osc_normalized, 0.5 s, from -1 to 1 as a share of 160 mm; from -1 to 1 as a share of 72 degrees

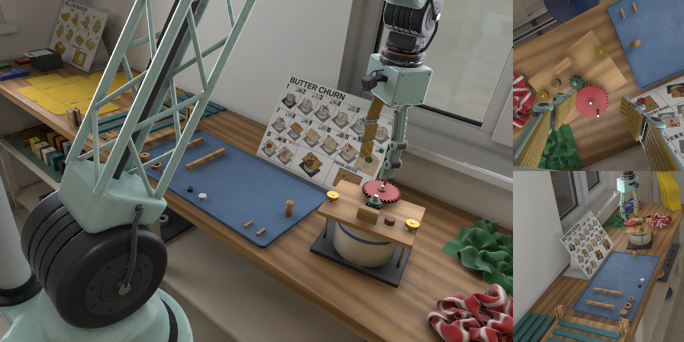R 709 -84 238, 1 0 -100, 55 83 1, 91. Base. Camera -148 -395 716, 67 53 -53, 65 -76 7

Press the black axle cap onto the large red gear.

[-0.274, 0.666, -0.167, -0.001, 0.002, -0.175, 0.66, 0.000, 0.000, 0.000]
